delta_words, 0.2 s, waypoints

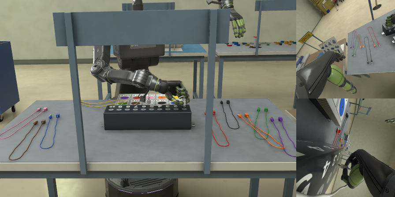R 151 423 1225, 57 44 -69, 78 -4 62, 1, tips 17 35 106, 18 57 109, 7 46 62, -10 44 56, -22 42 50. L 433 185 1649, 0 100 0, -36 0 93, 96, tips 15 12 123, 21 -106 124, 4 -106 125, -13 -107 122, -28 -104 102. Base. Camera 530, -1 31 95, 100 2 0

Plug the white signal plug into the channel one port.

R left 1 down 6 close 1t502516491i504484490m500499501r500500500l500500500 L right 0 B500500500
